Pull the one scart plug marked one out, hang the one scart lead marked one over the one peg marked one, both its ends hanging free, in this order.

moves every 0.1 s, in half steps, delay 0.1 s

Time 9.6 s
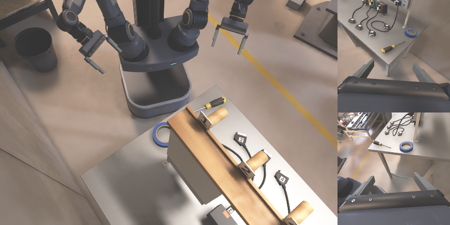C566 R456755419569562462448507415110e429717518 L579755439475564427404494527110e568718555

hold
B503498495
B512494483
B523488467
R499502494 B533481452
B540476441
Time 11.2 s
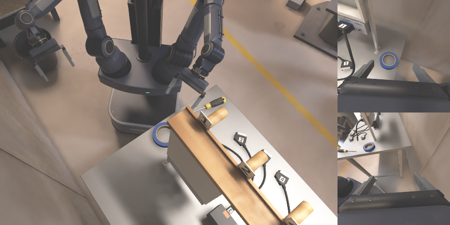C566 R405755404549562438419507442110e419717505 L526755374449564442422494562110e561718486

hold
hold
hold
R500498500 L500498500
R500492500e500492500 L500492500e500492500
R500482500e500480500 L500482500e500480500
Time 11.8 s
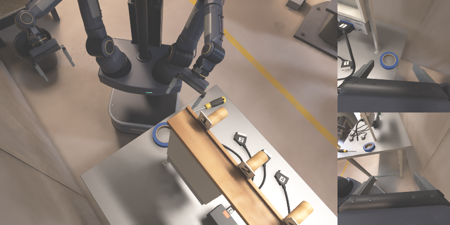C566 R405755403549562439419507442110e419717505 L526755374449564442422494562110e561718486

R500470500e500470500 L500470500e500470500
R500460500e500464500 L500460500e500464500
R502450501e500460500 L502450501e500460500
R502448501e500458500 L502448501e500458500
R500454500e500458500 L500454500e500458500
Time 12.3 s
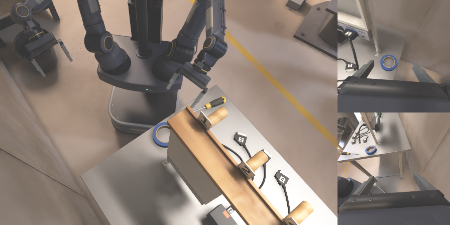C566 R405744403549562439419507442110e419709505 L526745374449564442422494562110e561710486

R500460500e500460500 L499460502e500458500
R500460500e500460500 L499460502e500460500
R499456502e500458500 L500456500e500458500
R500462500e500458500 L500462500e500458500
R500460500e500458500 L500460500e500458500
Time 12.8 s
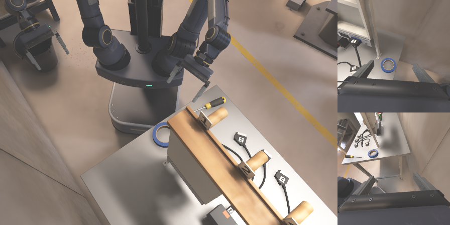C566 R405733403549562439419507442110e419698505 L526733374449564442422494562110e561699486

R502458501e500460500 L500458500e500460500
R500458500e500460500 L500458500e500460500
R500458500e500458500 L500458500e500458500
R500460500e500458500 L500462500e500458500
R500460500e500458500 L500460500e500458500
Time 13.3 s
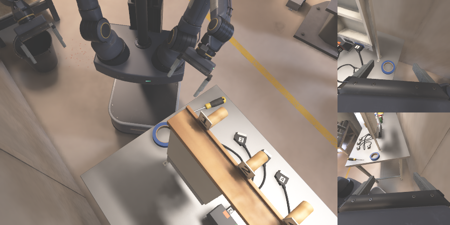C566 R405721403549562439419507442110e419686505 L526722374449564442422494562110e561687486

R500458500e500458500 L502458501e500458500
R502456501e500458500 L500456500e500458500
R502458501e500458500 L500456500e500458500
R500466500e500460500 L500466500e500460500
R500476500e500464500 L500476500e500464500
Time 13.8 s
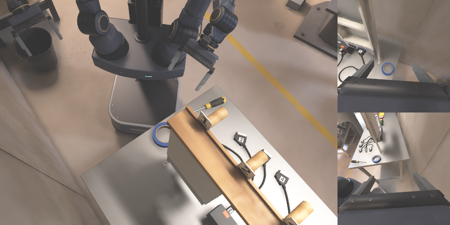C566 R405710403549562439419507442110e419675505 L526711374449564442422494562110e561676486

R500488500e500480500 Le500480500
L502496501
hold
hold
L500498500
L500498500500500500468
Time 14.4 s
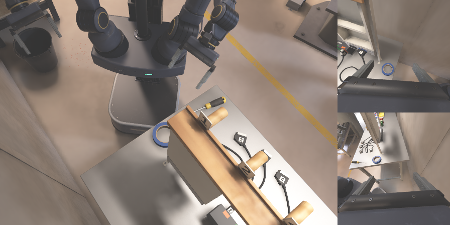C566 R405708403549562439419507442110e419670505 L526709374449564442422494562110e561671486

L506504492
L513512482501502498500
L524522466500506497500
L533530450500508497500
L541538438501510496500
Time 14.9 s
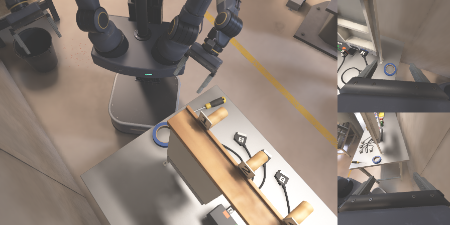C566 R405708403549562439419507442110e419670505 L530712368448564444424495564085e561670481

L547542433501510496500
L550544430501510496500
L552546427501510496500
L548544429499510494500
L551544428499510494500
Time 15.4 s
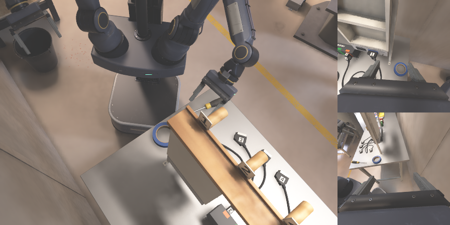C566 R405708403549562438419507442110e419670505 L543724350445567450430497572078e561666456

L550546430501510496500
L547546430501510496500
L539552427501508496500
L528556426499508494500
L506558433500506497500
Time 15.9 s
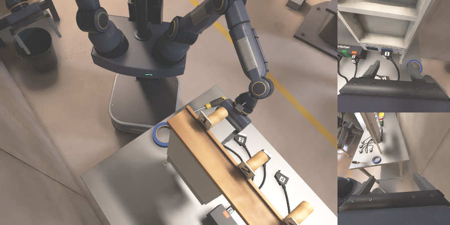C566 R405708403549562439419507442110e419670505 L555738330444570456437499578078e561671428

L486556444498504499500
L478542462498502499500
L478528479
L484514491
hold
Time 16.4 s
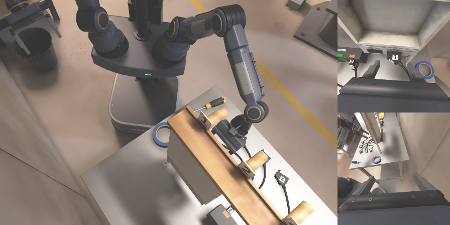C566 R405708403549562439419507442110e419670505 L552749319443571458440500580078e561679412

hold
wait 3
L499496504
hold
hold
hold
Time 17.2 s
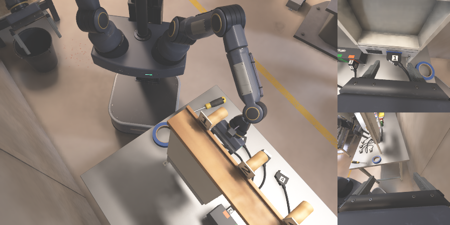C566 R405708403549562439419507442110e419670505 L552750318443571457440500580078e561679412

L492506497500500500492
L483516490
L473526486
L470528484
L474524484
L479520488
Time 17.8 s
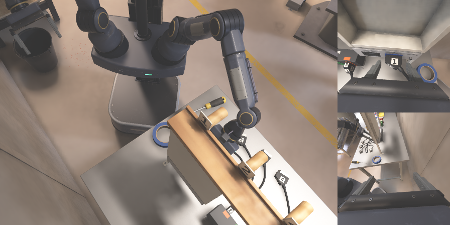C566 R405708403549562439419507442110e419670505 L547755315443571458440500580070e560681408

L484516491
L486514492
L492508494
hold
hold
